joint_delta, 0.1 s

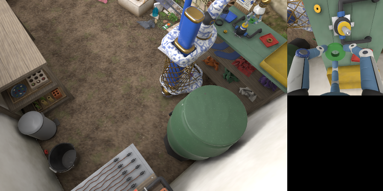R joints 17 20 -11 105 4 55 8, 449 -192 1017, 0 -1 -100, 79 -61 0, 46, tips 0 -30 146, 27 16 146, -27 16 146. Torso joints 560. Base. Camera -1073 -589 2206, 25 31 -91, 79 -62 1

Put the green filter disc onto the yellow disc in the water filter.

R463512511446498542551485t500522491i473484486m527484486 B500500500
